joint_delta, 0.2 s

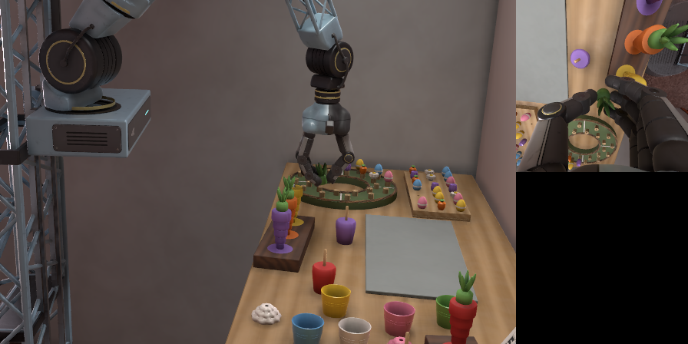R joints 15 36 30 121 -35 31 -135, 603 93 152, 1 0 -100, -100 7 -1, 20, tips 0 -20 175, 30 14 176, 0 24 178, -30 15 176. Torso joints 582. Base. Camera 416 -1494 636, 2 96 -29, 100 -1 3

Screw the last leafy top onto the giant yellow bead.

R557483572553449508327486t500507497i500500500m500488496r500500500
